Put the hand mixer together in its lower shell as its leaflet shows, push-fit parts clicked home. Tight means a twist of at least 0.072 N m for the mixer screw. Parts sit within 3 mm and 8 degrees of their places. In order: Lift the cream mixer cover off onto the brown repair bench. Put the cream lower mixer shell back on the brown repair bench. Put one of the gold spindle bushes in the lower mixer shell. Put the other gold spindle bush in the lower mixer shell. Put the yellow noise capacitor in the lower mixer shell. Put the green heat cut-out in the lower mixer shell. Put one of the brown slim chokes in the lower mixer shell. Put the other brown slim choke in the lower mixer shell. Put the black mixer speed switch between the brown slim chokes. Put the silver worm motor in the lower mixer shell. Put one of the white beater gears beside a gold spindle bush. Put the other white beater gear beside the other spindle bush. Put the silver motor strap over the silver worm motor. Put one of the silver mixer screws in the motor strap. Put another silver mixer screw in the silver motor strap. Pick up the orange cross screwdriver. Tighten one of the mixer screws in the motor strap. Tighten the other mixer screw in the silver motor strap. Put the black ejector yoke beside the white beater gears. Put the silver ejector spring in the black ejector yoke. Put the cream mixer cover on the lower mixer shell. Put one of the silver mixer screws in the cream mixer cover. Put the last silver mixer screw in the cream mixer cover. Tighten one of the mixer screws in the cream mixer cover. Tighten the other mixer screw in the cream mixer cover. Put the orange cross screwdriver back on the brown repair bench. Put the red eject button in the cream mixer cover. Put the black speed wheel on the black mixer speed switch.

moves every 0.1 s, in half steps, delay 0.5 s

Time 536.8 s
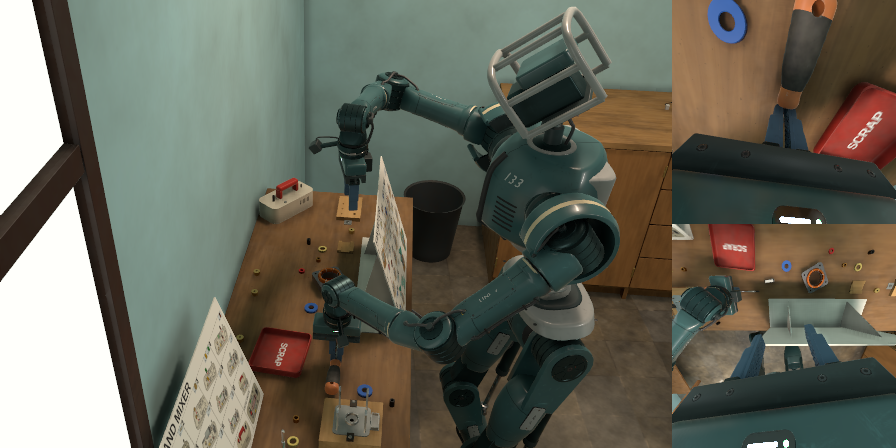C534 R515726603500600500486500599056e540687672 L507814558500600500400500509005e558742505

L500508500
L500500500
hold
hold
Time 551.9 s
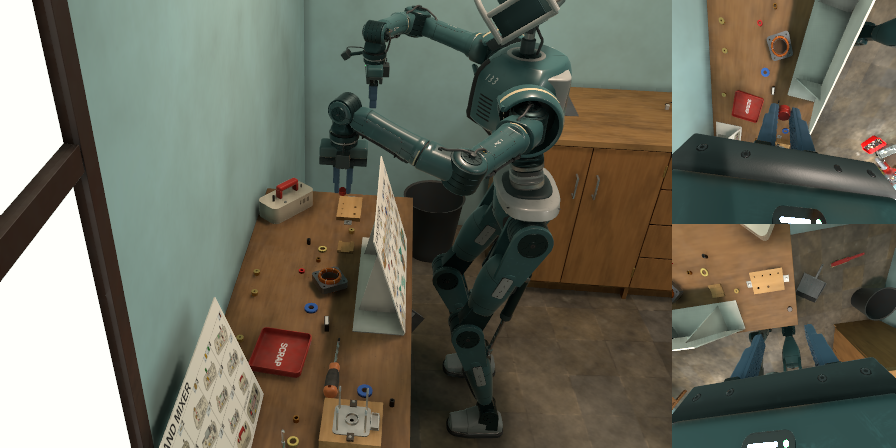C534 R534726745500600500503500600056e570686809 L508727616500600500600500492017e573695587

B500500424
B500500427
B500500432
B500500437
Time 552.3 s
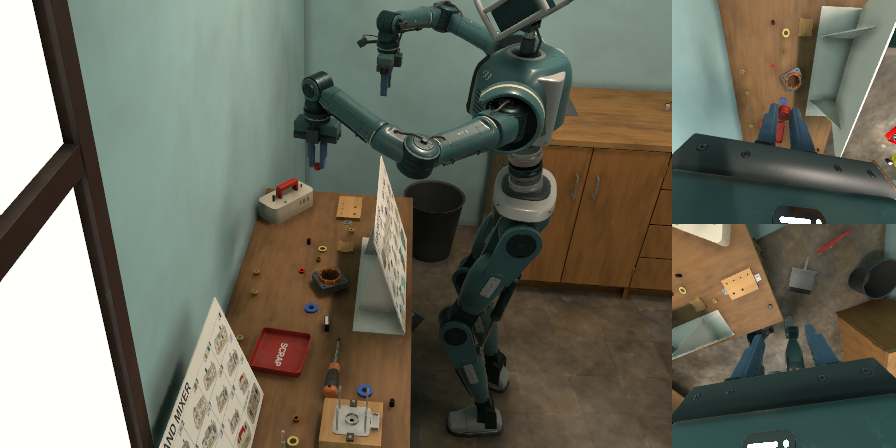C534 R546726767500600500525500597056e595686822 L492727648500600500595500470017e549695604

B500500444
B500500452
B500500461
B500500471
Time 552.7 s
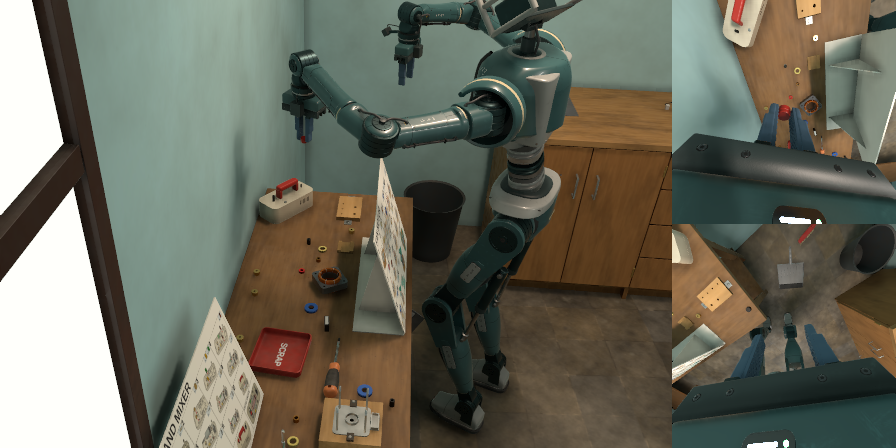C534 R564726787500600500547500588056e624686828 L483727684500600500586500449017e528695628

B500500481
B500500492
hold
hold
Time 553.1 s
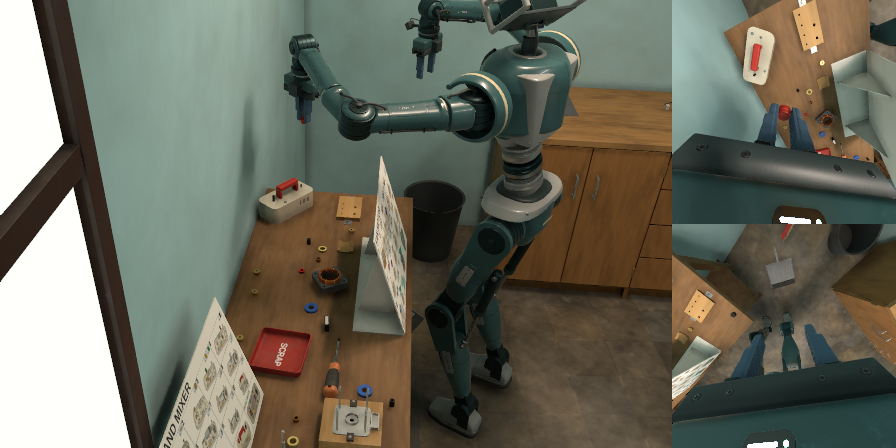C534 R580726799500600500562500579056e647686829 L482727711500600500575500434017e517695649

hold
hold
L500486500
L497476499e500484504
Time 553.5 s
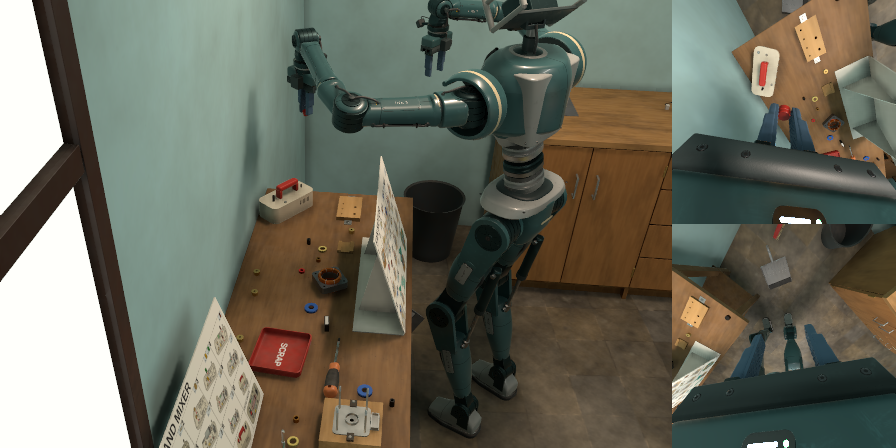C534 R586726803500600500567500575056e655686828 L483727721500600500571500430017e514695657

L484488498498502501500e500480504
L467514499497504503500
L454550499495508504500
L446580497494510507500
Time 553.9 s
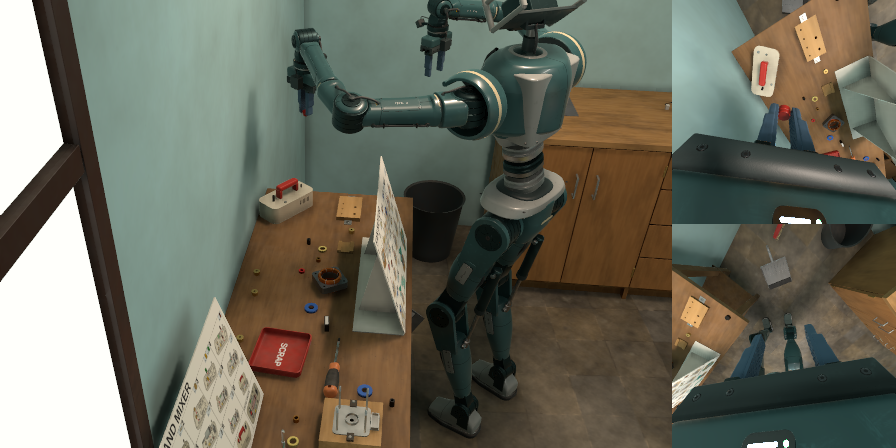C534 R586726803500600500567500575056e655686828 L483727721500600500571500430017e514695657

L446592497493512510500
L450598496492514512500
L453602497492516512500
L457604497492518512500
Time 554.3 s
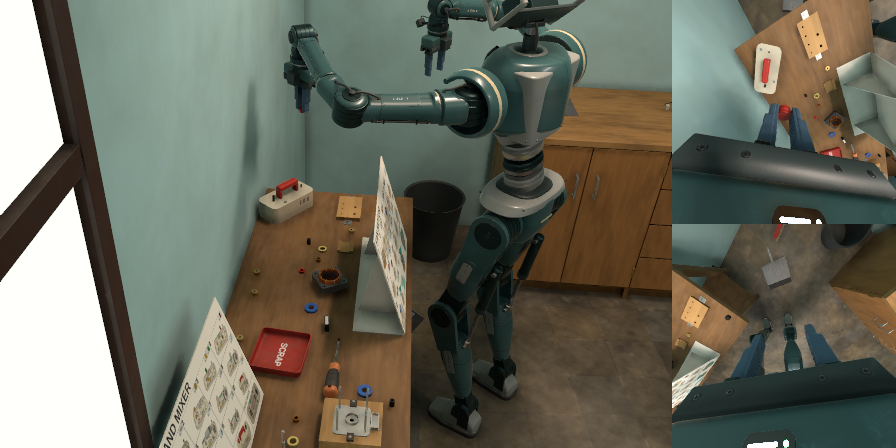C534 R586726803500600500567500575056e655685828 L479725721499600499570500429017e513692658

L464606498493518514500
L471606499493516514500
L480604500494514511500
L487598499496512511500
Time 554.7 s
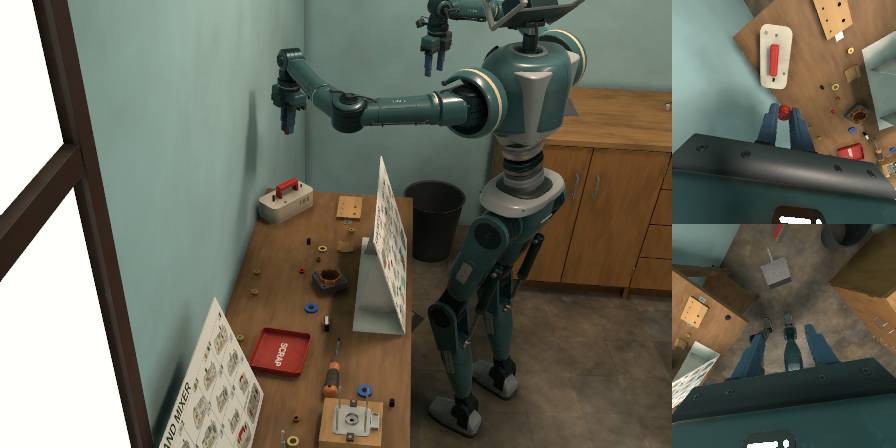C534 R586726803500600500567500575056e655685828 L468744720493600494563499423017e513698661

L493584499497510508500
L496564502498508505500
L498542501
L500524500
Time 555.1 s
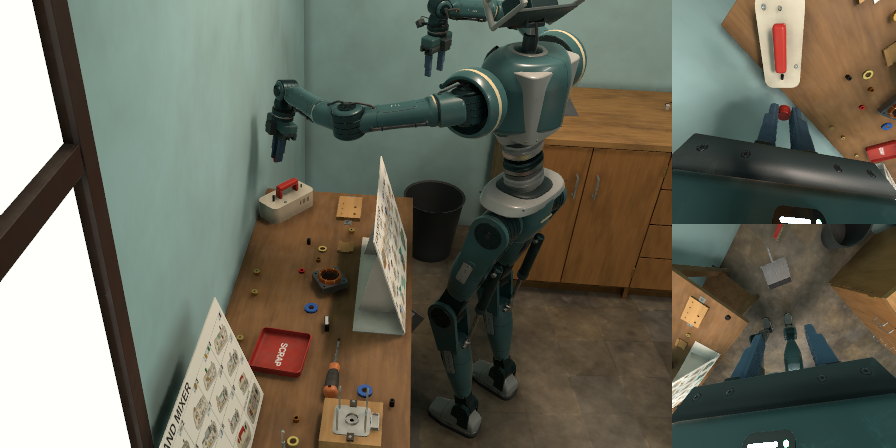C534 R586726803500600500567500575056e655685828 L460768719483598489553499415017e513706666

L500512500501500502500
L500506500
hold
L500502500
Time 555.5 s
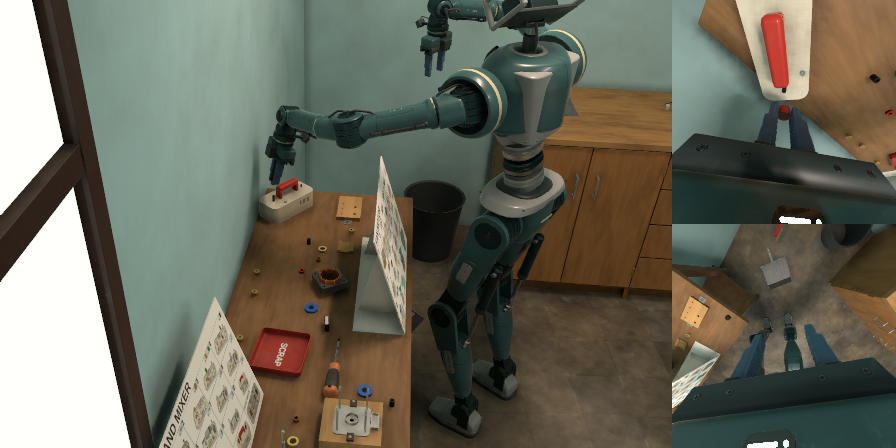C534 R586726803500600500567500575056e655685828 L458786719477596487546499411017e515713669

hold
hold
hold
hold
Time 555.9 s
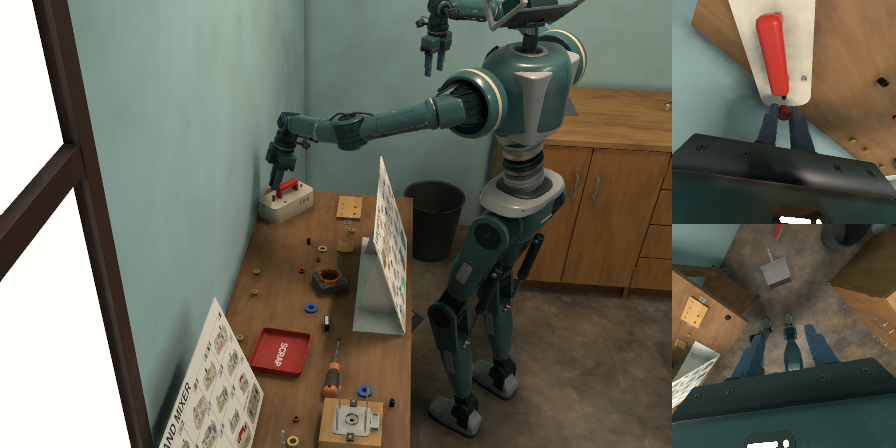C534 R586726803500600500567500575056e655685828 L457790719475596488545500411017e515715670

hold
L500502500
L497506503
L497508503
L499508503
L500508500
L500508500
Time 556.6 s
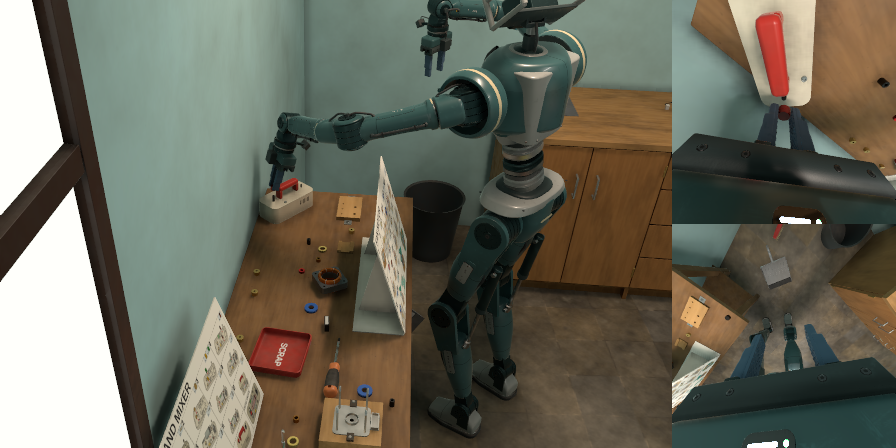C534 R586726803500600500567500575056e655685828 L457790719475596488545500411017e515715670

L500508500
L500510500
L500510500
L500508500
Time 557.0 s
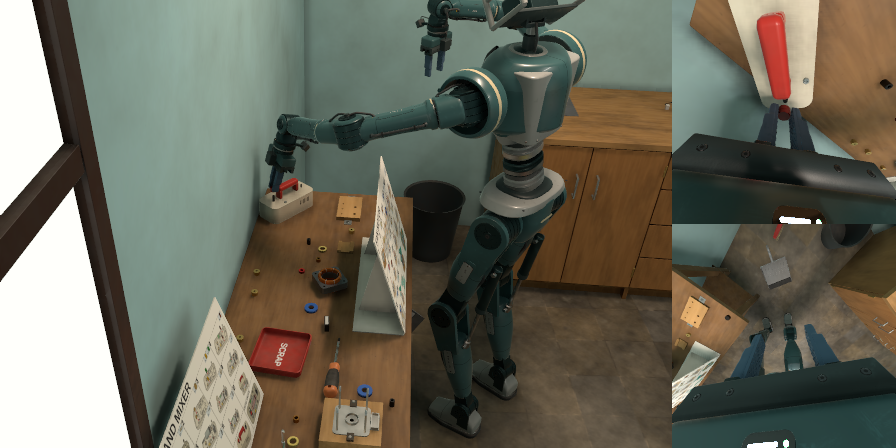C534 R586726803500600500567500575056e655685828 L457792719475596488545500411017e515716671

L500508500
L500510500
L500510500
L501510502
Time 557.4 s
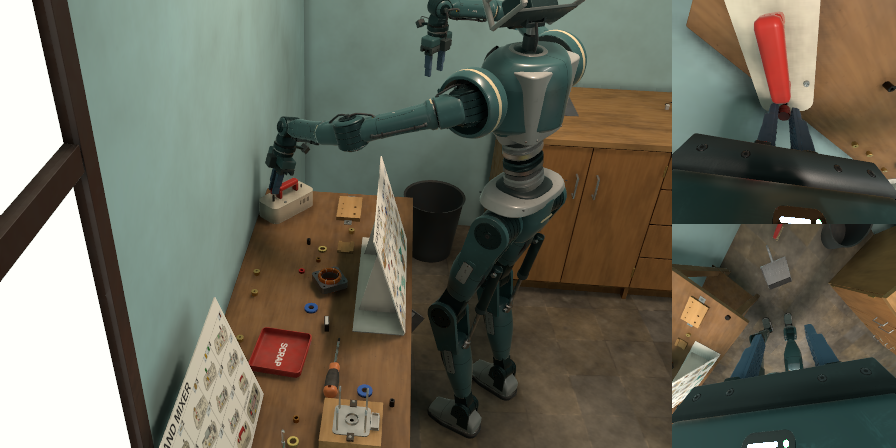C534 R586726803500600500567500575056e655685828 L457794719475596488545500411017e516717672

L503508501
L503508501
L500508500
L500500500
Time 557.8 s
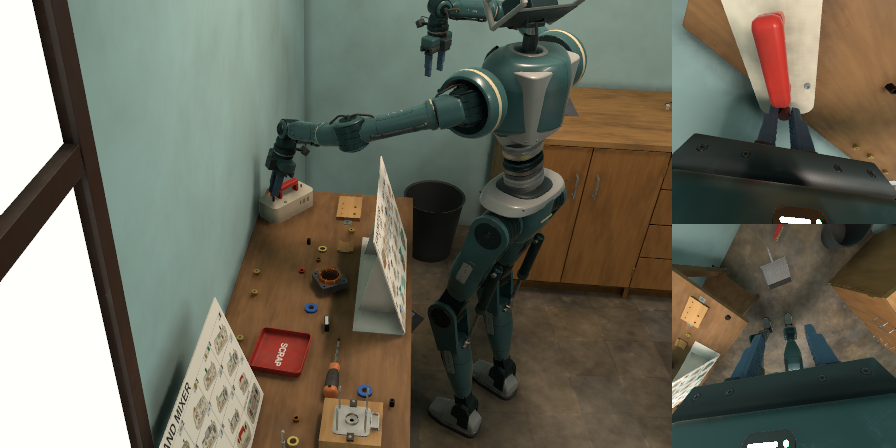C534 R586726803500600500567500575056e655685828 L457796719475596488546500411017e516717672

hold
hold
hold
hold
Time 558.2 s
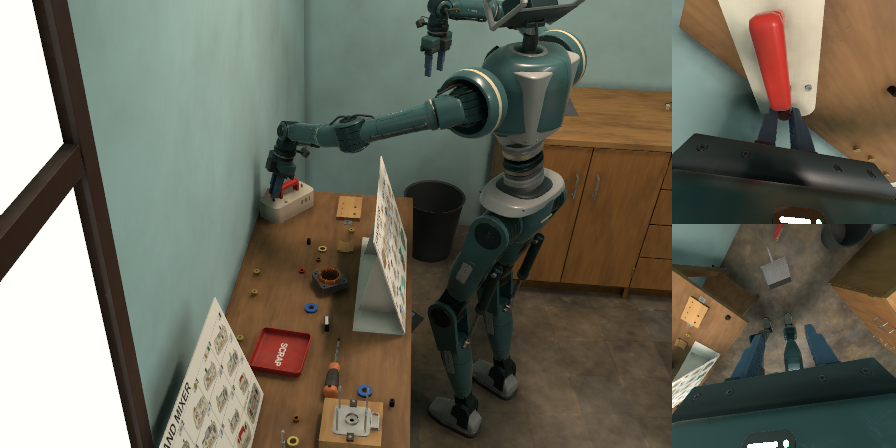C534 R586726803500600500567500575056e655685828 L457797719475596488546500411017e516718673

hold
hold
L500504500
L500508500
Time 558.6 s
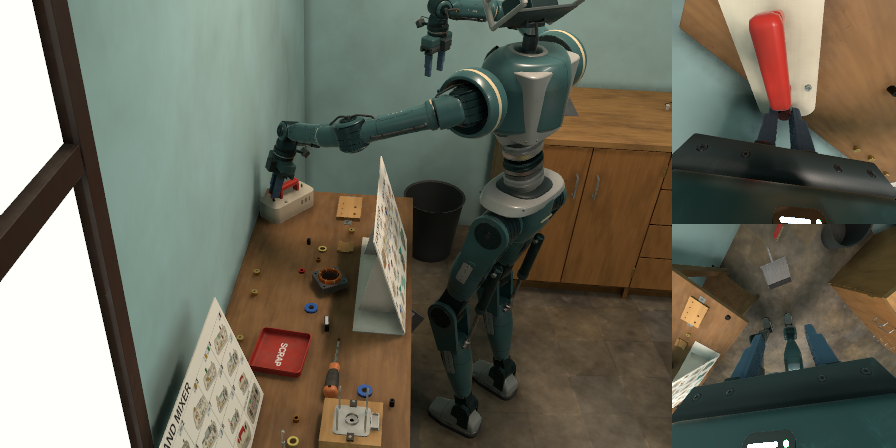C534 R586726803500600500567500575056e655685828 L457797719475596488545500411017e516718673

L500512500
L500514500
hold
L500514500
L499516498
hold
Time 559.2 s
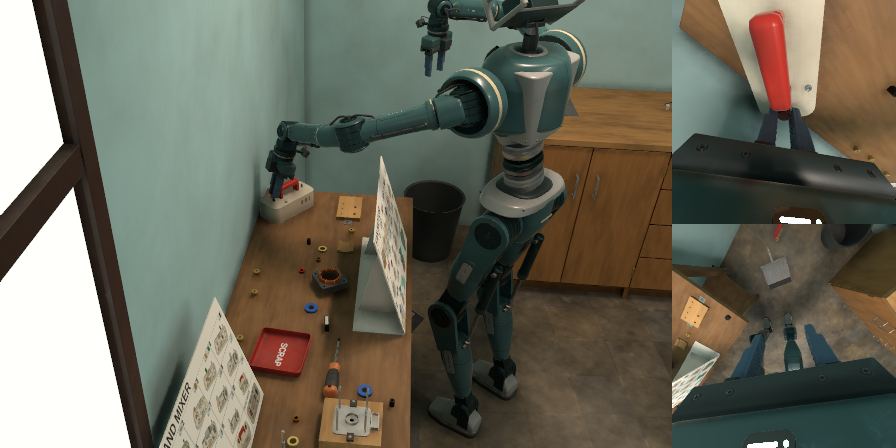C534 R586726803500600500567500575056e655685828 L457797719475596488546500411017e516718673

hold
hold
hold
hold
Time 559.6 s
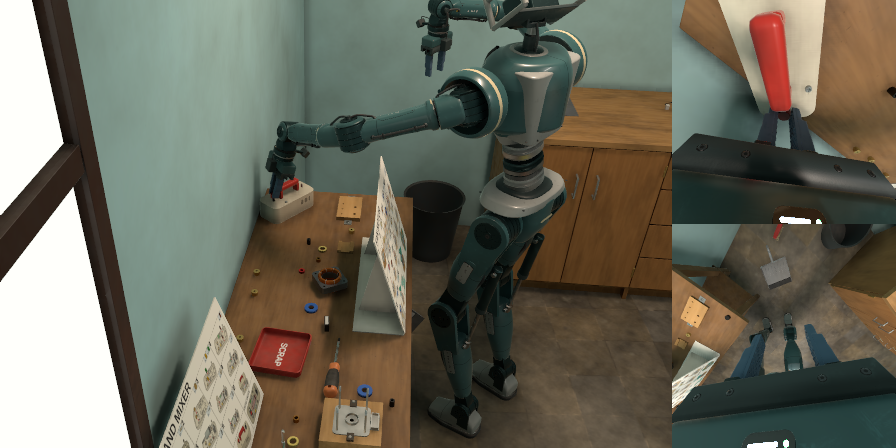C534 R586726803500600500567500575056e655685828 L457798719476596488546500411017e516719673

hold
L499512498
L499508498498502501510
L499506498498502501509
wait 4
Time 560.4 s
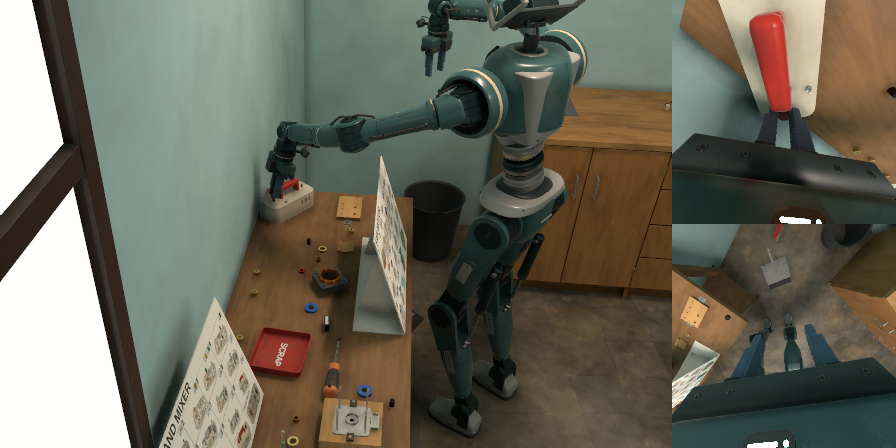C534 R586726803500600500567500575056e655685828 L457798719476596488546501411017e516719673

hold
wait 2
L503506501e496486506
Le492474512
Le491474515
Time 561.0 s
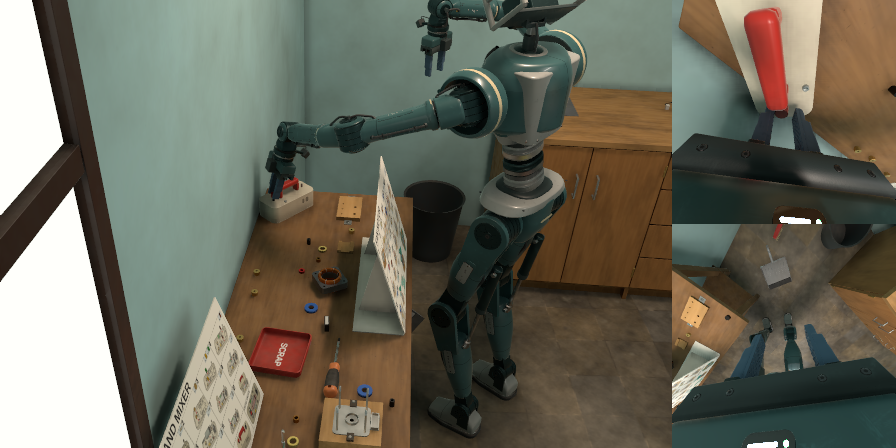C534 R586726803500600500567500575056e655685828 L457798719475596488545500411026e516719673

Le493478514
Le495478513
Le495478518
Le496478517
L502508499e497480519
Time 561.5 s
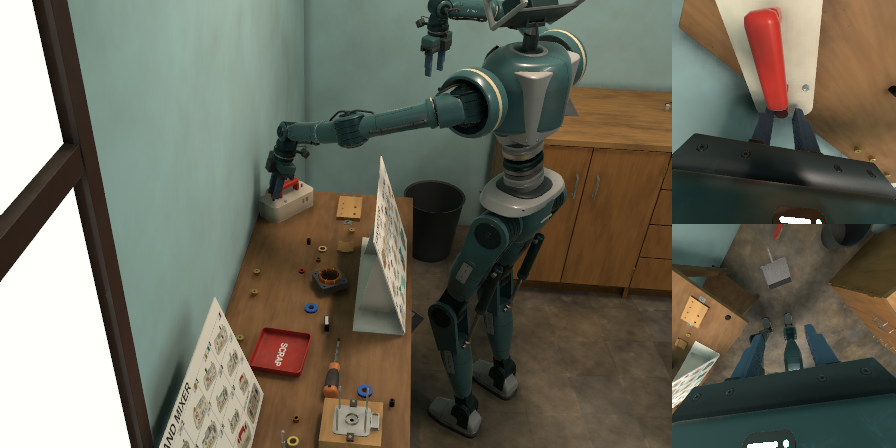C534 R586726803500600500567500575056e655685828 L457798719475596488545501411026e515715674

Le498486516
hold
hold
L502504499
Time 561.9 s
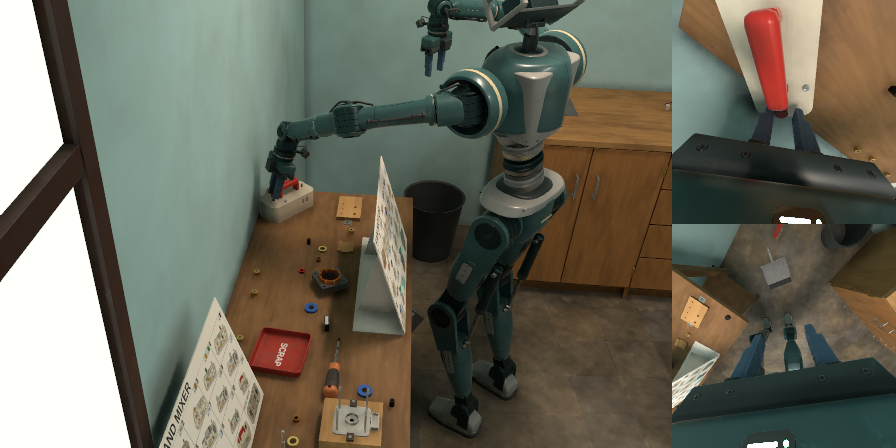C534 R586726803500600500567500575056e655685828 L457798719475596488545501411026e514710676

L502492499
L502476499
L499452498
L503436501
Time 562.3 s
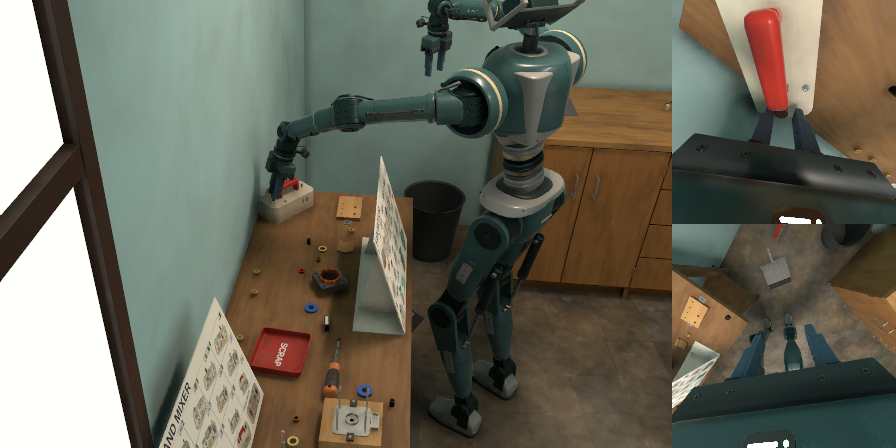C534 R586726803500600500567500575056e655685828 L457798719475596488545501411026e514706679

L523432507499504498500
L549438513501510497500
L577466521500518496500
L600494528501526493504
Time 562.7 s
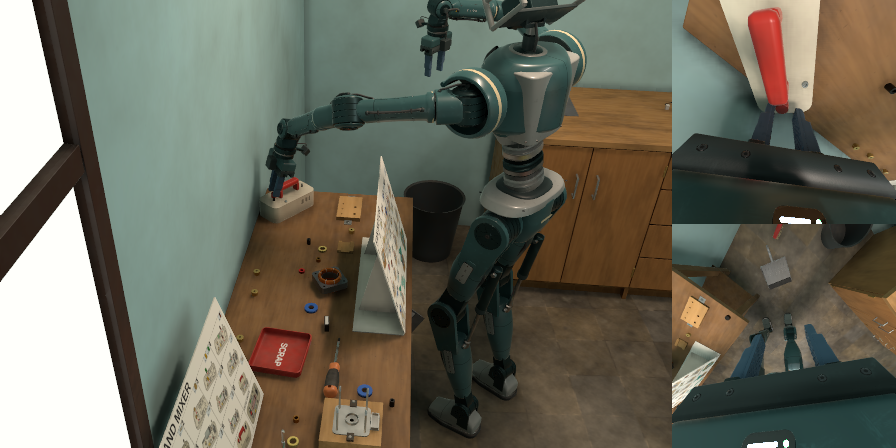C534 R586726803500600500567500575056e655685828 L457794719475596488545500411026e513704678

L610512530502530490500
L612518532502534490500e500496496
L611520530500538489500e500498504
L611522530500540489504e499504513
